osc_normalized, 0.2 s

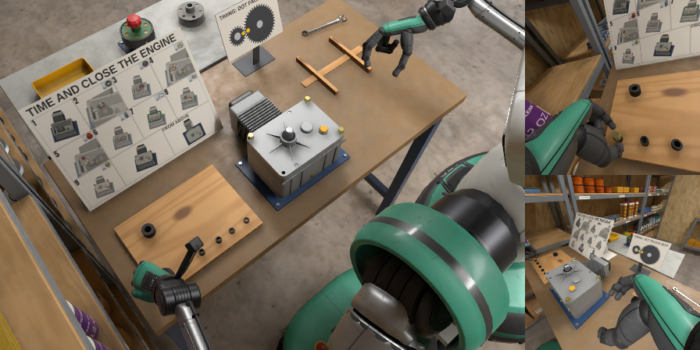R 427 -250 1107, -25 52 -82, 91 42 -1, 57, tips 15 11 124, 24 82 125, 6 83 126, -10 40 66, -22 39 59. L 388 444 921, 13 -24 -96, -87 -50 0, 14, tips 15 -26 124, 15 -67 125, 6 -43 74, -10 -40 66, -22 -39 60. Base. Camera 5 471 1926, 39 -32 -87, -63 -78 0

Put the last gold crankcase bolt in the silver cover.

[0.000, 0.000, 0.000, 0.000, 0.000, 0.000, -0.19, 0.000, 0.000, 0.000, 0.000, 0.000, 0.000, 0.000, 0.000, 0.000, 0.000, 0.000, 0.000, 0.000, 0.000, 0.000, 0.002, 0.002, -0.003, 0.000, 0.000, 0.000, 0.70, 0.000, 0.000, 0.000, 0.000, 0.000, 0.000, 0.000, 0.000, 0.000, 0.000, 0.000, 0.000, 0.000, 0.000, 0.000, 0.000, 0.000, 0.000]
